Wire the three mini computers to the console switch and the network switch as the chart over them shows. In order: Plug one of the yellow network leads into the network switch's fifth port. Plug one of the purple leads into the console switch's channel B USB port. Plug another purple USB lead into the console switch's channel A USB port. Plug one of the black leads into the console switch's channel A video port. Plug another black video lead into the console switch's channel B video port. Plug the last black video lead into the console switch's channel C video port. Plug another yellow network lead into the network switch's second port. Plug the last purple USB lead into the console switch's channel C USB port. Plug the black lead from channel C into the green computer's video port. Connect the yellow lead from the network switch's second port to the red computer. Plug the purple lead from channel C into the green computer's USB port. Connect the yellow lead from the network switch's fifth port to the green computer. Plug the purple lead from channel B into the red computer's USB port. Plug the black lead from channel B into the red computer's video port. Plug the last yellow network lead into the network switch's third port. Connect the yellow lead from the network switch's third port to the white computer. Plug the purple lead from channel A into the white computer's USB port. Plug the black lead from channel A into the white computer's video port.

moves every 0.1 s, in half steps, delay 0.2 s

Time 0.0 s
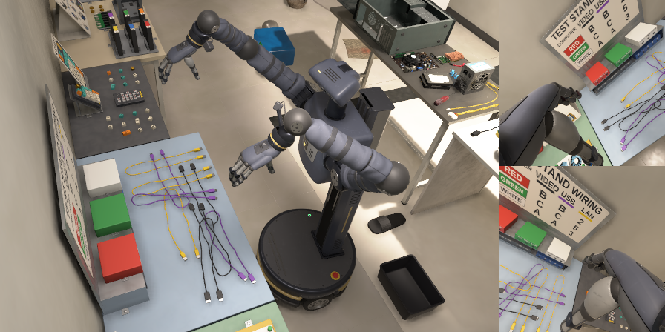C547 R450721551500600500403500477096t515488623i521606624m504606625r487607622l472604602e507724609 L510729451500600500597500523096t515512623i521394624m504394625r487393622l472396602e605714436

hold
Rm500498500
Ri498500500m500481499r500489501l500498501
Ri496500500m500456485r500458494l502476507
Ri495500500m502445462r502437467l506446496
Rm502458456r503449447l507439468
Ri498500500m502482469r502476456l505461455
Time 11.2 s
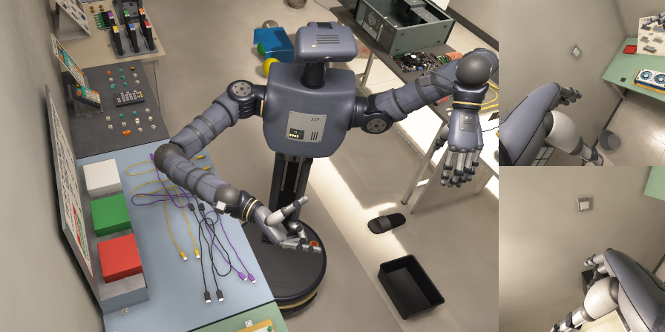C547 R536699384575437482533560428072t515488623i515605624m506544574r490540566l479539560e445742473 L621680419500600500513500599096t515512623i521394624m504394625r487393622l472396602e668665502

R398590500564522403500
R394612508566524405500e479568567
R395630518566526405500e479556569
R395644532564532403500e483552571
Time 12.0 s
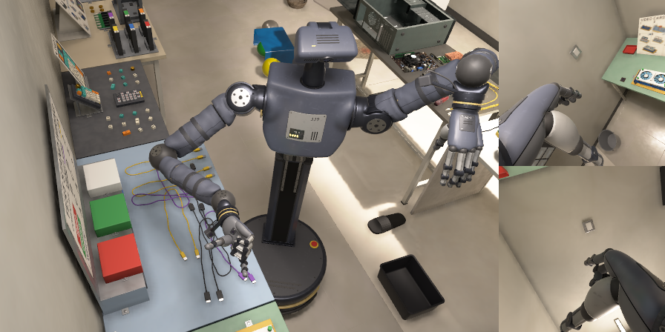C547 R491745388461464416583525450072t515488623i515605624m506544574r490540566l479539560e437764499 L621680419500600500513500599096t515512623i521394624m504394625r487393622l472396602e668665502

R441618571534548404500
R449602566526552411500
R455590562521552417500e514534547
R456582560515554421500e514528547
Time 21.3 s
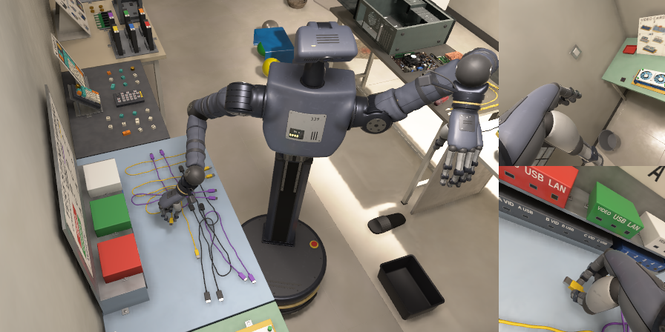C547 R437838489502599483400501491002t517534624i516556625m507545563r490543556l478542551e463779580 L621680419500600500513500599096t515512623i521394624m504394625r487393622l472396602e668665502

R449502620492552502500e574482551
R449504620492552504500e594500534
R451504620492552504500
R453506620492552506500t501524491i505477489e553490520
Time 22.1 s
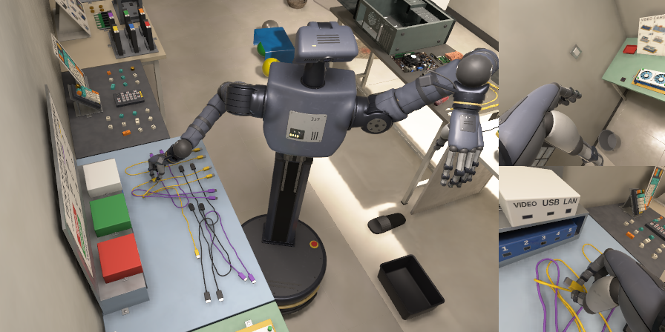C547 R414839544480595476426501567002t516534624i516556625m507545563r490543556l478542551e493772598 L621680419500600500513500599096t515512623i521394624m504394625r487393622l472396602e668665502

R465512522500538502500e481540467
R472510499500528502500e476536465
R482508493500520500500
R490504494502510500500
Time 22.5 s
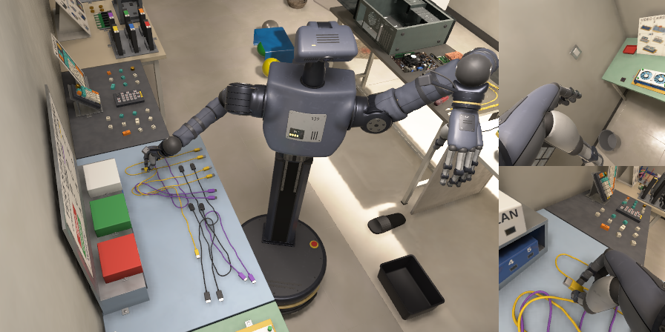C547 R405842555471594482450501587002t516534624i516556625m507545563r490543556l478542551e490779592 L621680419500600500513500599096t515512623i521394624m504394625r487393622l472396602e668665502

hold
hold
hold
hold
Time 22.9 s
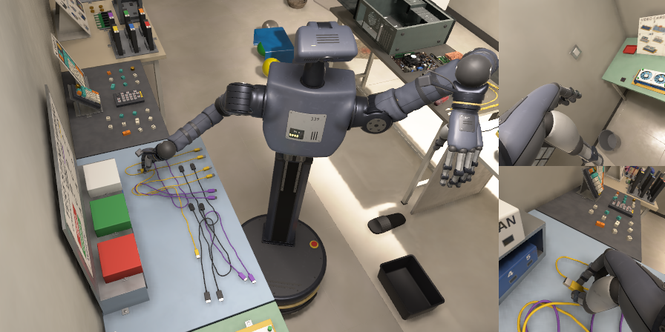C547 R403842554470594485456500590002t516534624i516556625m507545563r490543556l478542551e489781590 L621680419500600500513500599096t515512623i521394624m504394625r487393622l472396602e668665502

hold
Rt501523491
hold
R492502498500502500500
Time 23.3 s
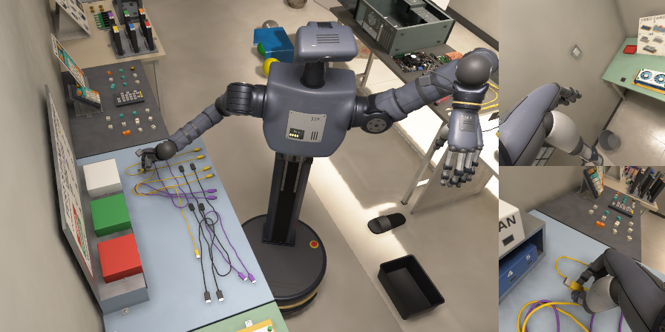C547 R403842554470594485455500590002t516534624i516556625m507545563r490543556l478542551e489781590 L621680419500600500513500599096t515512623i521394624m504394625r487393622l472396602e668665502

R476504491502506502500
R459508482504508502500
R447510476504510502500
R445510476504510502500e446518460
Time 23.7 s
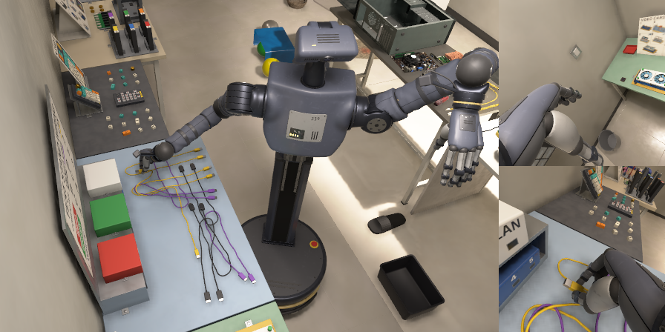C547 R398843552468594487459499591002t515534624i516556625m507545563r490543556l478542551e484784586 L621680419500600500513500599096t515512623i521394624m504394625r487393622l472396602e668665502

R453506480502506502500e455510468
R465504485502504502500e467506475
R478502491
R488502495
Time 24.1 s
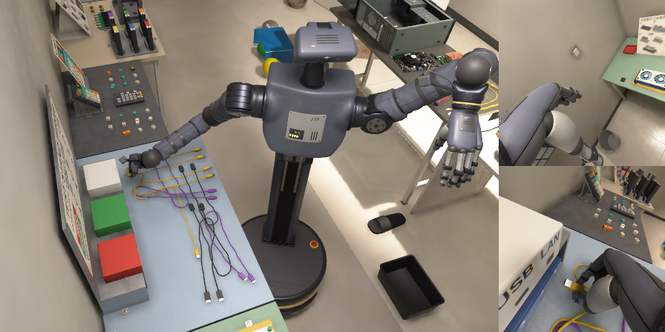C547 R388845548467594491464496593002t514534624i516556625m507545563r490543556l478542551e475787579 L621680419500600500513500599096t515512623i521394624m504394625r487393622l472396602e668665502

R494500496
hold
hold
hold
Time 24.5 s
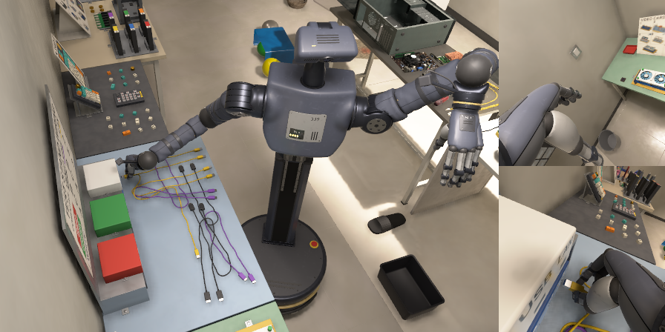C547 R386845547467594491464496593002t514534624i516556625m507545563r490543556l478542551e473787578 L621680419500600500513500599096t515512623i521394624m504394625r487393622l472396602e668665502

hold
hold
hold
hold
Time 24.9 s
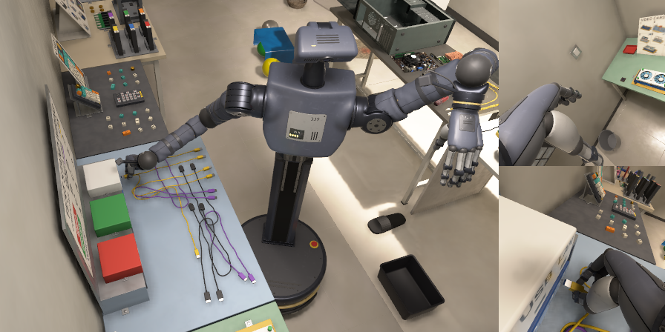C547 R386845547466594491464496593002t514534624i516556625m507545563r490543556l478542551e473787578 L621680419500600500513500599096t515512623i521394624m504394625r487393622l472396602e668665502

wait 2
R498500504
R496498506
R494498504
R494500498t504523491
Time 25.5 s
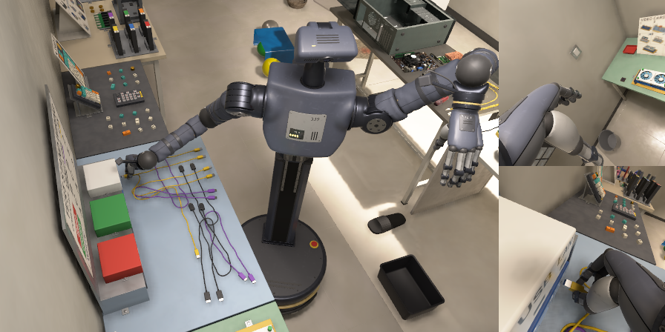C547 R386845548467594491464496593002t514534624i516556625m507545563r490543556l478542551e473787578 L621680419500600500513500599096t515512623i521394624m504394625r487393622l472396602e668665502

R496500496
R496500498
R494500498
R494500498
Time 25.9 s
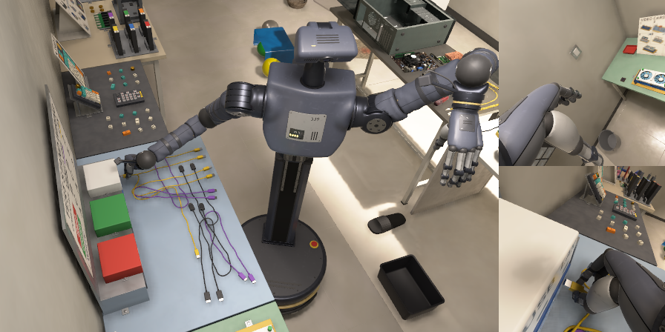C547 R385845547466594491464496593002t514534624i516556625m507545563r490543556l478542551e473787577 L621680419500600500513500599096t515512623i521394624m504394625r487393622l472396602e668665502

R494500498
R494500498
hold
R496500496
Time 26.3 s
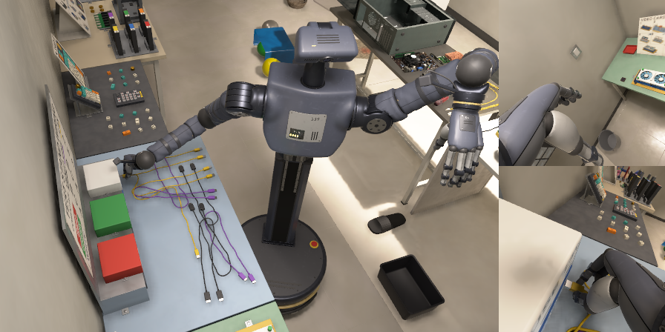C547 R384845547467594491464496593002t513534624i516556625m507545563r490543556l478542551e472787577 L621680419500600500513500599096t515512623i521394624m504394625r487393622l472396602e668665502

Rt507523491
hold
R496498496500500500500t507527488i506473486
R494498496502502494500t507530486i506470484
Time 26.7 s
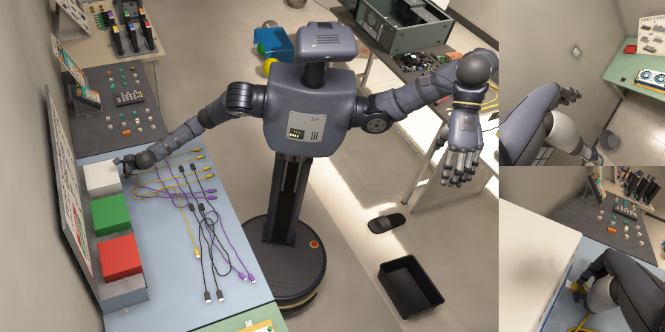C547 R384845547467594491464496593002t513534624i516556625m507545563r490543556l478542551e472787577 L621680419500600500513500599096t515512623i521394624m504394625r487393622l472396602e668665502

R494496494503506488500
R494494492505506484500i506470483
R494494490507506484500t508530486
R492494490505506484500
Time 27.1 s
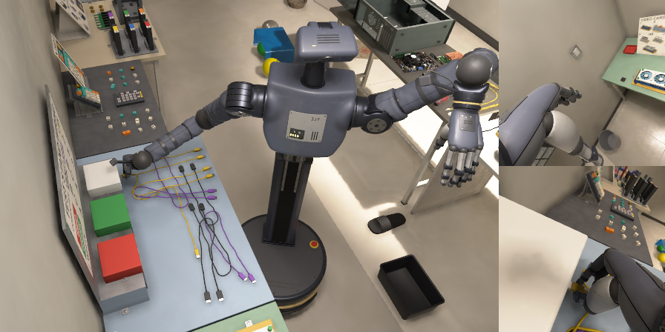C547 R384845547472596494466496594001t513534624i516556625m507545563r490543556l478542551e469787575 L621680419500600500513500599096t515512623i521394624m504394625r487393622l472396602e668665502

R490494490503506486500
R488494489504504492500
R487496487502502496500
R487498487
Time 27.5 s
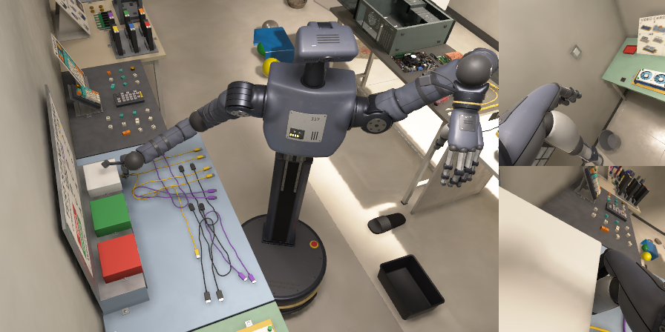C547 R383844546483599499471496595001t514535623i516557625m507545563r490543556l478542551e463786570 L621680419500600500513500599096t515512623i521394624m504394625r487393622l472396602e668665502

R485500487
R483500487500498500500
R481498485
R479500481t510528487i507468482
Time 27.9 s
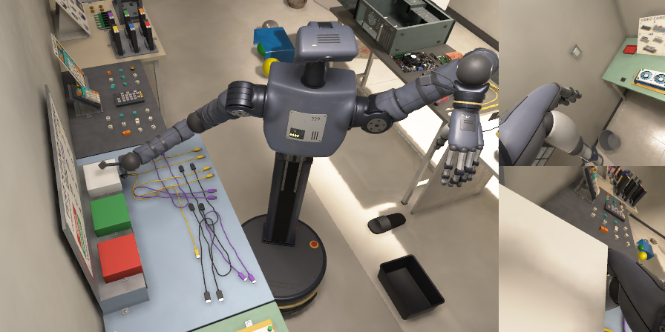C547 R382843546485599501471495596001t513535623i516557625m507545563r490543556l478542551e461786568 L622680420500600500513500599096t515512623i521394624m504394625r487393622l472396602e668665502

R479500481 L494500496
Rt506529487i507468483
hold
hold
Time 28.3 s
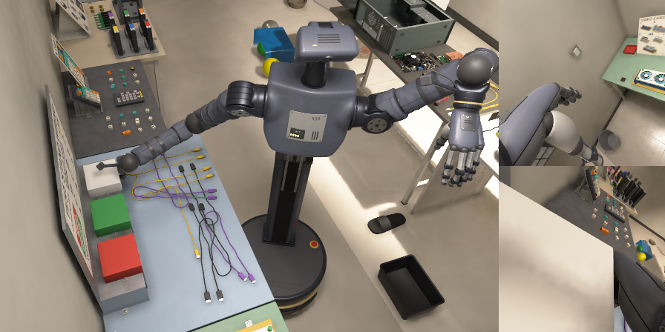C547 R381843545486599501471495596001t513536623i516558625m507545563r490543556l478542551e460786567 L622680420500600500513500599096t515512623i521394624m504394625r487393622l472396602e668665502

hold
R492500492t505522491i505475488
R498500498500500500500t502508498i502491497
R498500500t500499500i500501500 L494500496
R500500500t500498500i500502500
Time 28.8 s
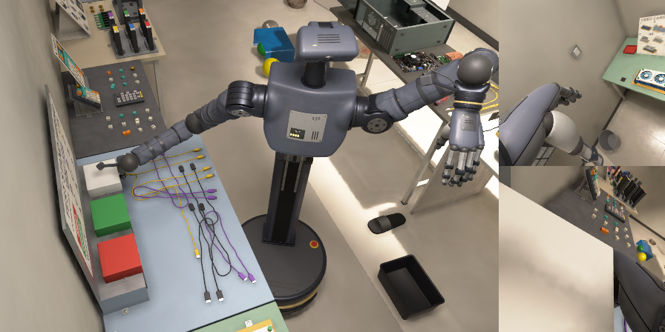C547 R381843545485599501471495596001t512536623i516558626m507545563r490543556l478542551e460786567 L622680420500600500513500599096t515512623i521394624m504394625r487393622l472396602e668665502

Rt500497500i499503500e496494504
Rt500496500i499503500
R504494502t502491500i500508499m500498503r500498504l500498504
R508484504500498500500t503490501m500499507r500499504l500499503
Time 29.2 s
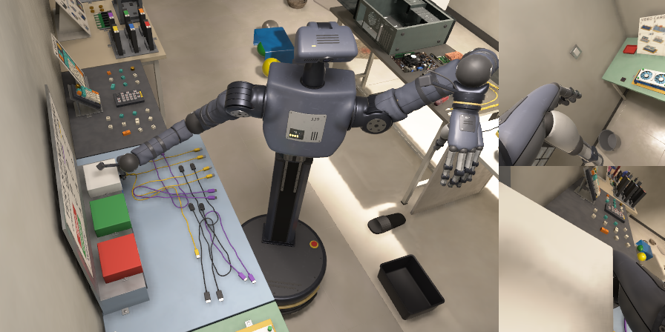C547 R381843545485599501471495596005t512533623i515562626m507545563r490543556l478542551e460785568 L621680419500600500513500599096t515512623i521394624m504394625r487393622l472396602e668665502

R518472507500490500500t503495501i500504500m500499505r500498507l501498506
R530462511500480500500m500500506l501500503
R543458516500468500500m500500505r500500503l500500503
R553458518500456498500t500501500m500500505r500500502l500500502
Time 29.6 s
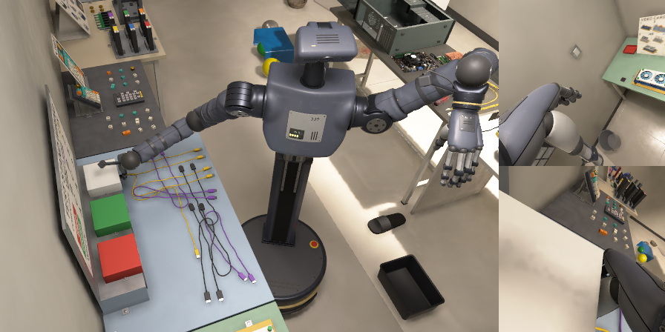C547 R384839546485599500466495594017t515524624i515569625m507543569r490541562l478540556e463784574 L621680419500600500513500599096t515512623i521394624m504394625r487393622l472396602e668665502

R561466511500446498500r500500502e560452588
R564480501500438498500e571458577 L500500500
R564492495500434498500r500500502l500500501e592482554
R562496491500434498500e592484544
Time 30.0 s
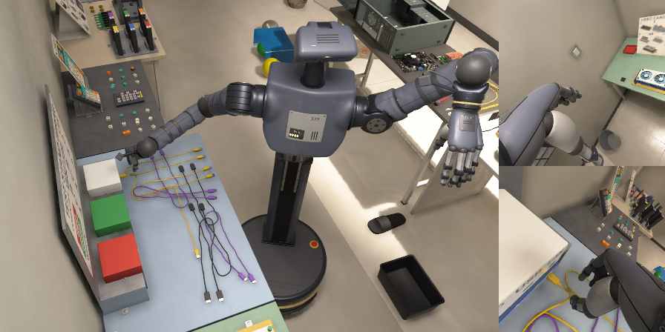C547 R396831548487599496436495577016t515525624i515568626m507543574r490541565l478540558e476775591 L621680419500600500513500599096t515512623i521394624m504394625r487393622l472396602e668665502

R562500487500436498500e572458549
R562502487500436498500l501499501e550434554
R562502489500434498500e540426550
R562502489500434498500e557452532
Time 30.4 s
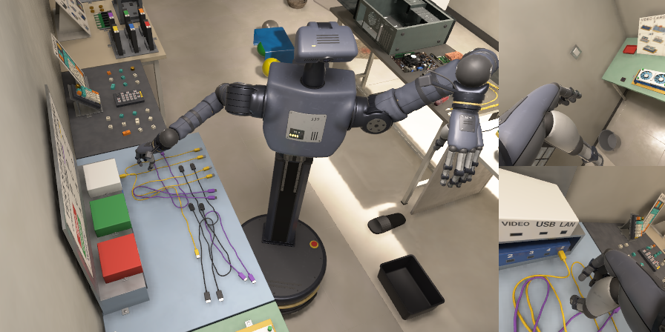C547 R410830546492599491407496537016t515525624i515568626m507543574r490541566l478540559e492767601 L621680419500600500513500599096t515512623i521394624m504394625r487393622l472396602e668665502

R562502487500434498500e575484511
R562502487500434498500e578498501
R562504487500434498500e568500497
R562504487500436498500e556498496
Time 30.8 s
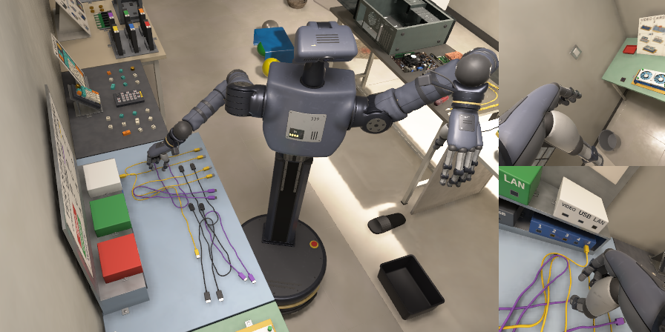C547 R423830543498599489401497488016t515525624i515568626m507543574r490541566l479539560e507761605 L621680419500600500513500599096t515512623i521394624m504394625r487393622l472396602e668665502

R560504487500436500500e544498494
R560504487502434500500e532498497
R562506487502432500500e520500497
R563508485502432498500e510500500
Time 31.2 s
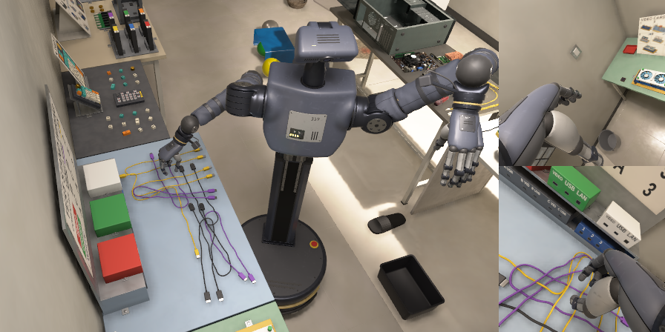C547 R437831540503600491417497444016t515525624i515568626m507543574r490541566l479539560e517761604 L621680419500600500513500599096t515512623i521394624m504394625r487393622l472396602e668665502

R563508485502434498500e502500500
R564508487502434498500e496500500
R566508487502434498500e490500500
R563508485502434498500e484502503
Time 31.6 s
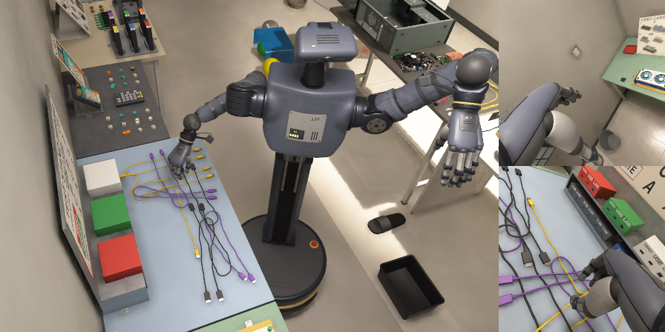C547 R450832537506600495454498411016t515525624i515568626m507543574r490541566l479539560e519761603 L621680419500600500513500599096t515512623i521394624m504394625r487393622l472396602e668665502

R562512487500436498500e480502503
R556518490500442500500e476502503
R540536492502458500500e468504503
R524552495502474500500e468512499
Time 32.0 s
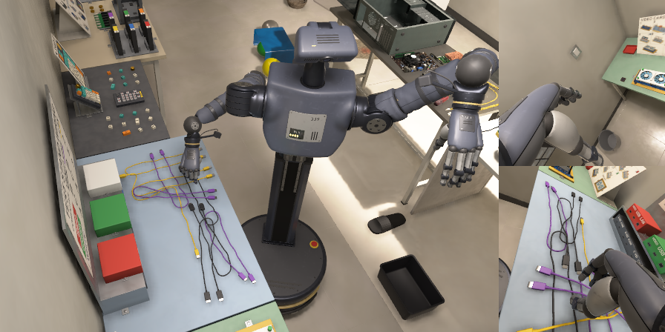C547 R463834534507600499500499400016t515525624i515568626m507543574r490541566l479539560e516761604 L621680419500600500513500599096t515512623i521394624m504394625r487393622l472396602e668665502

R512550497500486498500
R504538500
R502520500
hold
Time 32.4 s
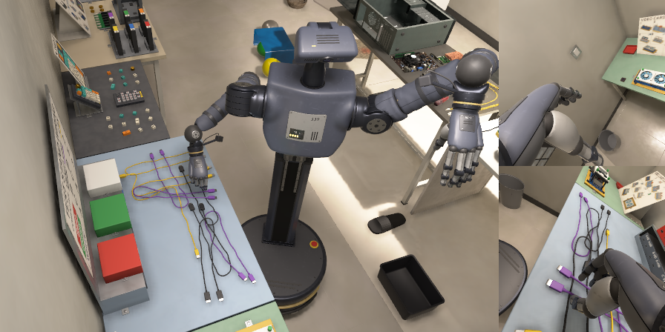C547 R468844534507600501517500402016t515525624i515568626m507543574r490541566l479539560e511764603 L621680419500600500513500599096t515512623i521394624m504394625r487393622l472396602e668665502

hold
hold
R506504502e498494502
R512508501500498500500e496490506
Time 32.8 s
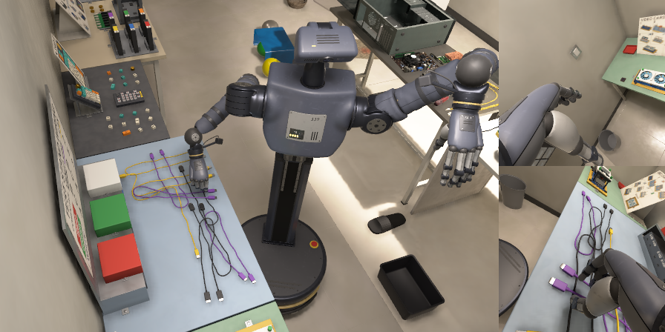C547 R469845533507600501517500402016t515525624i515568626m507543574r490541566l479539560e511765603 L621680419500600500513500599096t515512623i521394624m504394625r487393622l472396602e668665502

R516512503e496488506
R518514503500498500500e496490506
R514516501
R508518500
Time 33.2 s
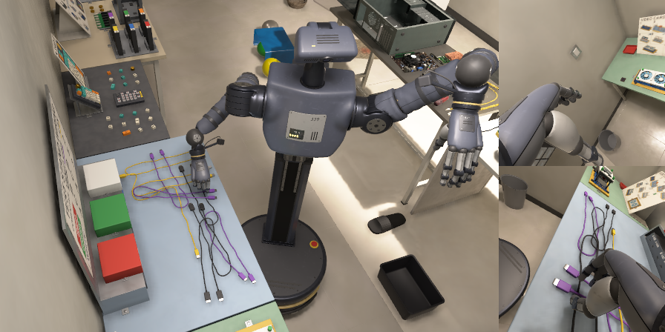C547 R471847534507600501518500402016t515525624i515568626m507543574r490541566l479539560e510762604 L621680419500600500513500599096t515512623i521394624m504394625r487393622l472396602e668665502

R504518500
R502518500
R500518500
R498516500
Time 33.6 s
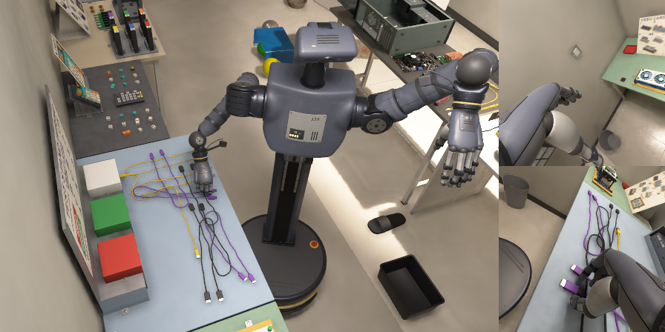C547 R473851534507600501519500402016t515525624i515568626m507543574r490541566l479539560e511764604 L621680419500600500513500599096t515512623i521394624m504394625r487393622l472396602e668665502

R498512502
hold
R498512504502500500500i499501500
Ri499502500
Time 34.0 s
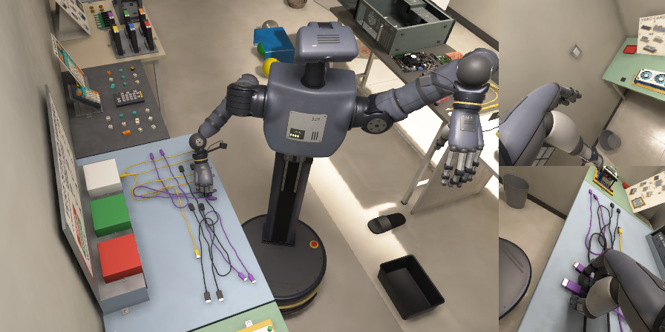C547 R473852534507600501519499402015t515525624i515567625m507543574r490541566l479539560e510765603 L621680419500600500513500599096t515512623i521394624m504394625r487393622l472396602e668665502

Rt500503500i499497500
Rt500504500i500496500
R498512502
Rt501505500i501495500
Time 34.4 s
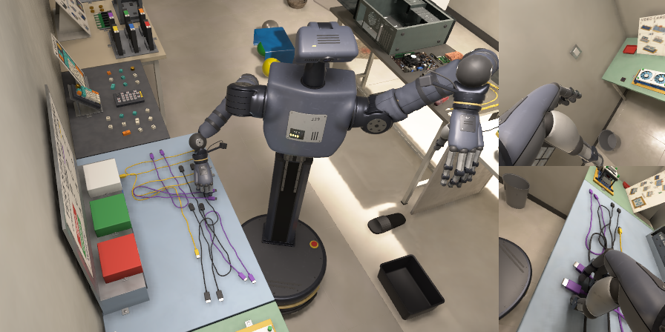C547 R473852534507600501519500402015t514525624i515567625m507543574r490541566l479539560e510765603 L621680419500600500513500599096t515512623i521394624m504394625r487393622l472396602e668665502

Ri500495500
Rt500506500i500494500
Rt500505500i500494500
Rt500505500i501493500
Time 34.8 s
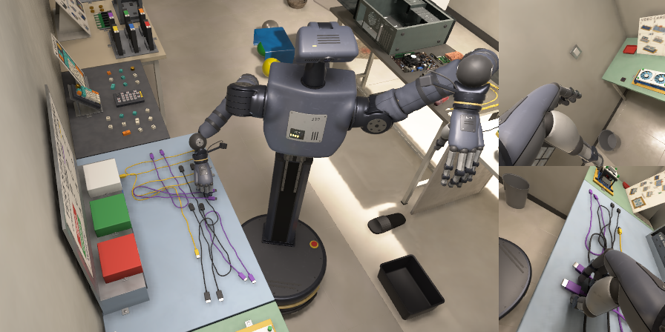C547 R473852533507600501519499402012t515527625i515566626m507543574r490541566l479539560e510765603 L621680419500600500513500599096t515512623i521394624m504394625r487393622l472396602e668665502

Rt500505500i501492500
Rt500505500i501491499
Rt500503500i501491499
Rt501512496i503483494m500500499r500500498l500500499
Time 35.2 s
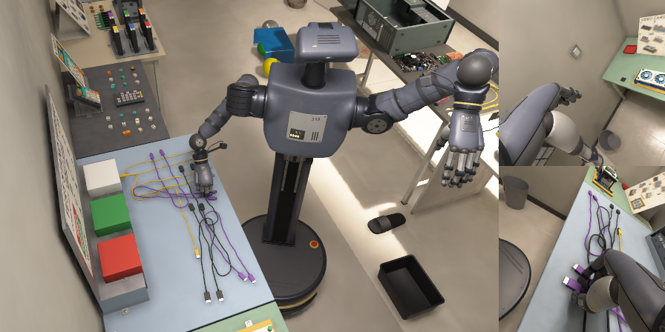C547 R473852533507600500519498402005t515533625i515562627m507543574r490541566l479539560e510765603 L621680419500600500513500599096t515512623i521394624m504394625r487393622l472396602e668665502

Rt502524490i505471487m500500497r500500497l500500497
Rt504533484i508463480l501500497
R498512510m500500497r500500497
R498504508i506463480m500500497r500500497l501501497
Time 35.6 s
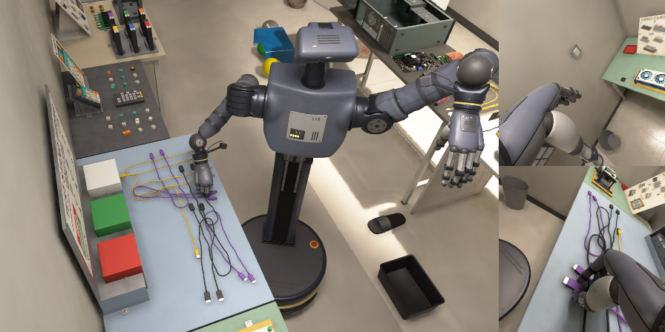C547 R473852533507600500519498402001t515535624i516560627m507543572r490541564l479539558e510765603 L621680419500600500513500599096t515512623i521394624m504394625r487393622l472396602e668665502

R498496506m500500497
R498486502m500500497r500500497l500500498
R498478500500500500500i507464481m500500497r500500497l500500498
R500470500
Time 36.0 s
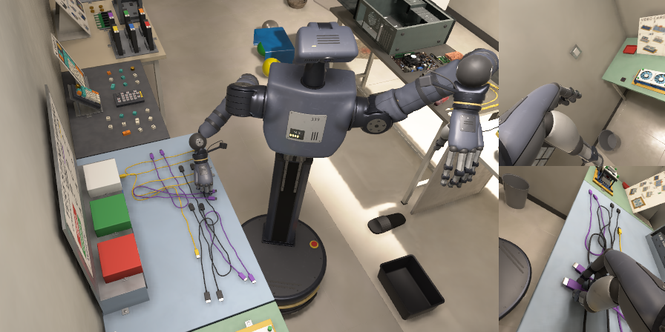C547 R473851534507600501519500402001t515536624i516560626m507543569r490540561l479540555e510764604 L621680419500600500513500599096t515512623i521394624m504394625r487393622l472396602e668665502

R502470500m500500497r500501497l500501498e518492501
R502480500
hold
Rm500501498r499501499l500501499
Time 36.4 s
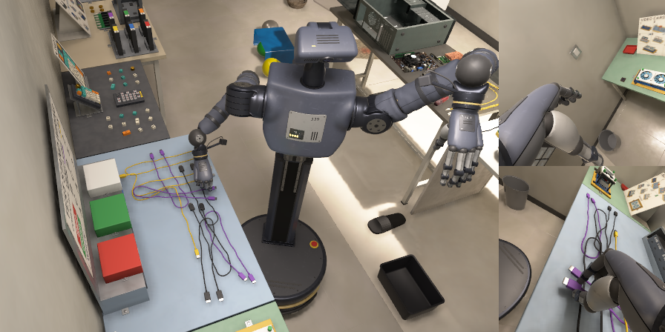C547 R473845534507600501519499402001t514535624i515560626m507544565r490541558l479540552e513762604 L621680419500600500513500599096t515512623i521394624m504394625r487393622l472396602e668665502

hold
hold
R496482498500504500500m500501499r500501499l500501499e512500499
R492466492500510500500t504530486i507466483e520500497
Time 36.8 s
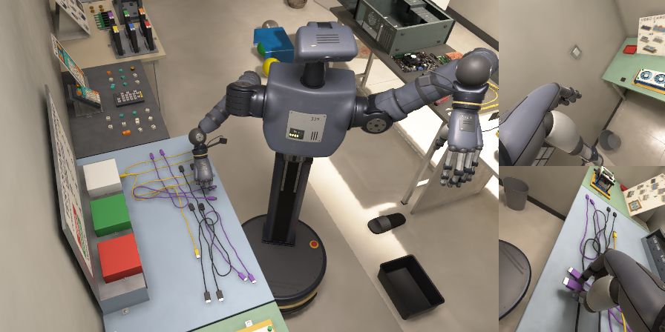C547 R473845534507600501519500402002t514535624i515560626m507545563r490542557l478541551e513762604 L621680419500600500513500599096t515512623i521394624m504394625r487393622l472396602e668665502

R483470481500522498500t504529487i507467484r500501499e508500500
R475484469500534496500t503528487i506468484e492500502
R464492457500546496500t503528488i506468485e478504501
R458496452500556494500t503527488e474508499
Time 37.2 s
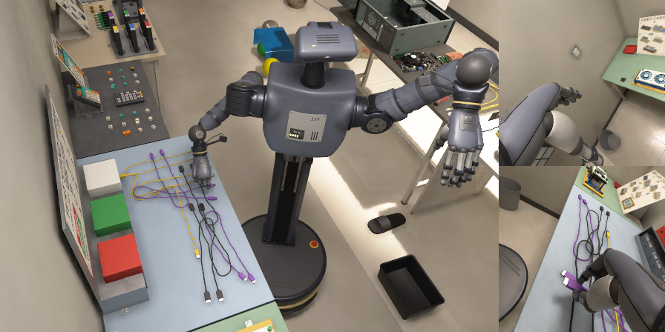C547 R470840531508600500507499400002t514535624i515560626m507545563r490543556l478542551e514762604 L621680419500600500513500599096t515512623i521394624m504394625r487393622l472396602e668665502

R456496448498560494500e488524489
R456496446498562494500e501540478
R458496446498562494500t506527489i505470486e509552468
R458496448498562494500e514558459
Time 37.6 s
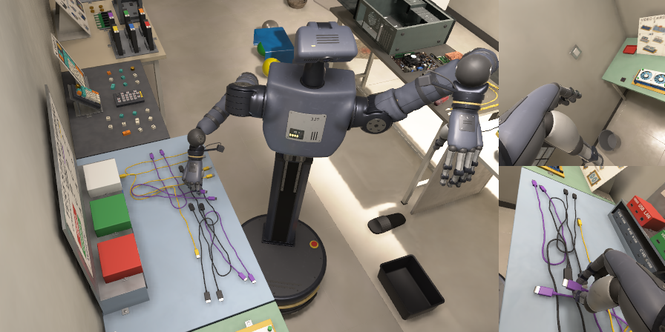C547 R461839520512599495466500406002t512535624i516559626m507545563r490543556l478542550e510767602 L621680419500600500513500599096t515512623i521394624m504394625r487393622l472396602e668665502

R460496450496562496500e522562451
R464498449496562496500e526566443
R468498451496562496500e525566437
R470498453496562498500e523562431
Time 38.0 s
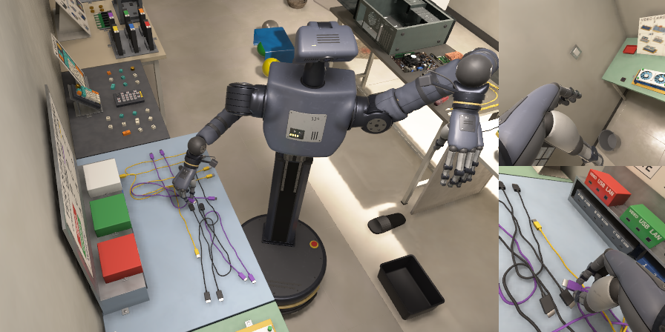C547 R452838509512598487428500431003t513535624i516559626m507545562r490543556l478542550e514780592 L621680419500600500513500599096t515512623i521394624m504394625r487393622l472396602e668665502

R474500453494562498500e521558427
R478500453494562498500e515552425
R482502457496562498500e507548426
R484502459496562500500e499542428
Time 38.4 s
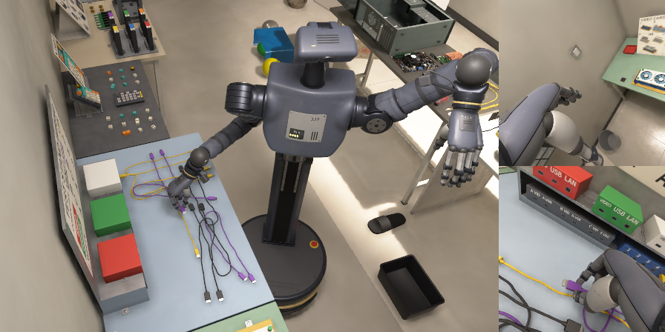C547 R446838498507597478404500470003t513535624i516559626m507545562r490543556l478542550e518793576 L621680419500600500513500599096t515512623i521394624m504394625r487393622l472396602e668665502

R486502459494562500500e493538428
R490502458494562500500e483536429
R494502458494562502500e473532429
R494502458494560504500e465530429
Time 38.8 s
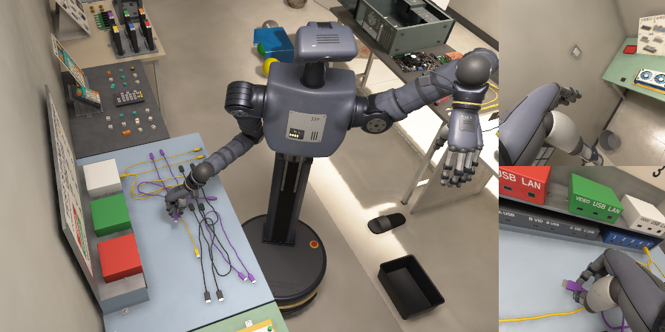C547 R442838489496596473401500516003t513535624i516559626m507545562r490543556l478542550e516801561 L621680419500600500513500599096t515512623i521394624m504394625r487393622l472396602e668665502

R494504458496560502500e457526426
R492504460496560502500t507527488i505471487e449522422
R488504462496558504500e449514422
R485508467496554502500e465510419
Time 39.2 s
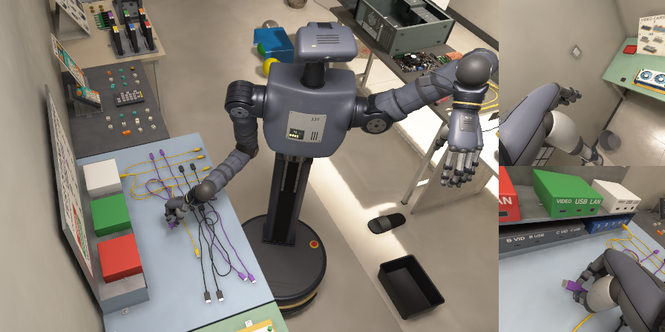C547 R440838480482595474419500558003t513535624i516559626m507545562r490543556l478542550e507807545 L621680419500600500513500599096t515512623i521394624m504394625r487393622l472396602e668665502

R481508473498546500500e483506421
R477510481500536500500
R479510487500526500500
R486506493500518500500
